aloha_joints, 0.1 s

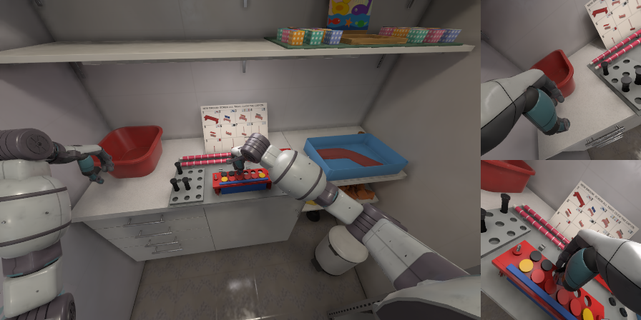R joints 46 33 -46 112 27 -81 40, 671 -79 987, 4 1 -100, 98 20 5, 15, tips 24 39 152, 30 72 153, 6 77 154. L joints 29 29 15 113 33 -102 -1, 616 459 1092, -1 0 -100, -100 1 1, 43, tips 21 -26 153, 30 -89 155, 6 -90 154. Torso joints 564. Base. Head -8 42. Camera 116 -11 1551, 74 -10 -67, -14 -99 0
[0.504, 0.511, 0.266, 1.979, 0.569, -1.783, -0.026, 0.36, 0.021, -0.026, 0.153, 0.030, -0.089, 0.155, 0.006, -0.090, 0.154, 0.804, 0.574, -0.798, 1.947, 0.464, -1.410, 0.698, 0.13, 0.024, 0.039, 0.152, 0.030, 0.072, 0.153, 0.006, 0.077, 0.154, 0.564, 0.000, 0.000, 0.000, -0.138, 0.735]

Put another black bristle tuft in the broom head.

[0.504, 0.511, 0.265, 1.978, 0.569, -1.783, -0.026, 0.36, 0.022, -0.026, 0.153, 0.030, -0.089, 0.155, 0.006, -0.089, 0.154, 0.804, 0.574, -0.798, 1.946, 0.465, -1.410, 0.697, 0.19, 0.023, 0.034, 0.152, 0.030, 0.078, 0.153, 0.006, 0.083, 0.154, 0.564, 0.000, 0.000, 0.000, -0.138, 0.735]
